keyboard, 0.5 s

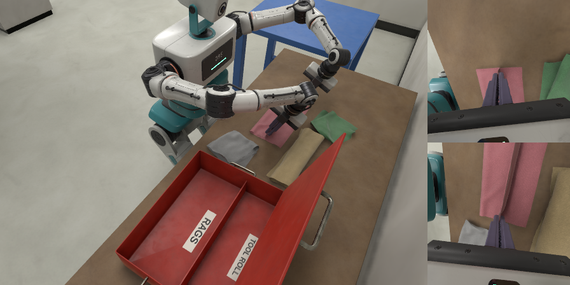R 229 858 790, -29 93 21, 75 36 -56, 2. L 396 859 998, -29 93 21, 75 36 -55, 3. Base. Camera 904, 0 76 65, 100 -1 0

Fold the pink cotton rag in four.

R> d8 f18 s5 z3 L> d7 f18 s5 z3
